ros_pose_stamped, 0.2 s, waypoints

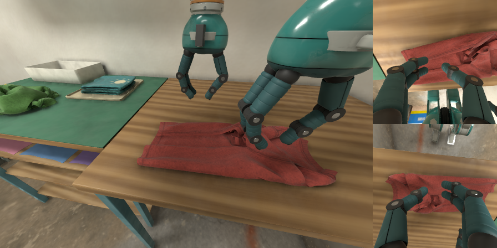R 354 -69 130, 0 0 -100, -23 97 0, 26, tips 0 -22 145, 12 21 146, -12 21 146. L 489 61 127, -1 0 -100, -8 -100 0, 26, tips 0 22 145, 12 -21 146, -12 -21 146. Base. Head 14 37. Camera 192 21 253, 77 20 -61, 25 -97 0
right_pose: {position: {x: 0.3540, y: -0.0691, z: 0.1300}, orientation: {x: 0.113, y: -0.994, z: -0.001, w: 0.001}}
right_gripper: {position: 0.0260}
right_thumb: {thumb_x: 0.0000, thumb_y: -0.0224, thumb_z: 0.1452}
right_index: {index_x: 0.0115, index_y: 0.0207, index_z: 0.1463}
right_middle: {middle_x: -0.0115, middle_y: 0.0208, middle_z: 0.1464}
left_pose: {position: {x: 0.4889, y: 0.0608, z: 0.1272}, orientation: {x: -0.999, y: 0.042, z: 0.003, w: 0.002}}
left_gripper: {position: 0.0258}
left_thumb: {thumb_x: 0.0000, thumb_y: 0.0221, thumb_z: 0.1454}
left_index: {index_x: 0.0115, index_y: -0.0209, index_z: 0.1465}
left_middle: {middle_x: -0.0115, middle_y: -0.0208, middle_z: 0.1464}
base: {forward: 0.0000, left: 0.0000, turn_left: 0.000}
head: {pan: 0.249, tilt: 0.650}

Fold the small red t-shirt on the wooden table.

right_pose: {position: {x: 0.3543, y: -0.0692, z: 0.1299}, orientation: {x: 0.113, y: -0.994, z: -0.001, w: 0.001}}
right_gripper: {position: 0.0258}
right_thumb: {thumb_x: 0.0000, thumb_y: -0.0222, thumb_z: 0.1451}
right_index: {index_x: 0.0115, index_y: 0.0211, index_z: 0.1463}
right_middle: {middle_x: -0.0115, middle_y: 0.0210, middle_z: 0.1463}
left_pose: {position: {x: 0.4933, y: 0.0516, z: 0.1262}, orientation: {x: -0.999, y: 0.046, z: 0.003, w: 0.002}}
left_gripper: {position: 0.0256}
left_thumb: {thumb_x: 0.0000, thumb_y: 0.0222, thumb_z: 0.1454}
left_index: {index_x: 0.0115, index_y: -0.0206, index_z: 0.1464}
left_middle: {middle_x: -0.0115, middle_y: -0.0209, middle_z: 0.1463}
base: {forward: -0.0027, left: 0.0024, turn_left: 0.013}
head: {pan: 0.248, tilt: 0.650}
